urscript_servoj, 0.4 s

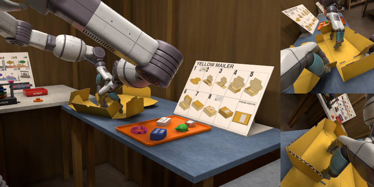R joints 59 41 -69 101 64 -41 -47, 649 -42 24, 38 2 -92, 1 100 3, 81, tips 20 6 153, 28 106 154, 6 107 154. L joints 84 27 -86 57 113 -72 -66, 751 115 59, -24 9 -97, 3 100 9, 0, tips 21 -47 152, 28 -65 154, 5 -66 154. Torso joints 530. Base. Camera -427 -907 362, 83 53 -19, 54 -84 0
servoj([1.0312, 0.7233, -1.2074, 1.7589, 1.1219, -0.7196, -0.8120]) # right
rq_move(82) # right
set_thumb([0.020, 0.006, 0.153]) # right
set_index([0.028, 0.106, 0.154]) # right
set_middle([0.006, 0.107, 0.154]) # right
servoj([1.4647, 0.4705, -1.5040, 0.9870, 1.9726, -1.2610, -1.1593]) # left
rq_move(255) # left
set_thumb([0.021, -0.047, 0.152]) # left
set_index([0.028, -0.065, 0.154]) # left
set_middle([0.005, -0.066, 0.154]) # left
set_torso([0.530])
set_base([0.000, 0.000, 0.0000])

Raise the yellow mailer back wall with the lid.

servoj([1.0293, 0.7100, -1.2165, 1.7353, 1.0964, -0.7246, -0.8067]) # right
rq_move(86) # right
set_thumb([0.022, 0.008, 0.153]) # right
set_index([0.030, 0.107, 0.155]) # right
set_middle([0.006, 0.108, 0.154]) # right
servoj([1.4575, 0.6672, -1.5273, 1.4048, 1.7564, -0.9478, -1.0268]) # left
set_thumb([0.023, -0.063, 0.146]) # left
set_index([0.029, -0.051, 0.148]) # left
set_middle([0.006, -0.060, 0.151]) # left
set_torso([0.529])
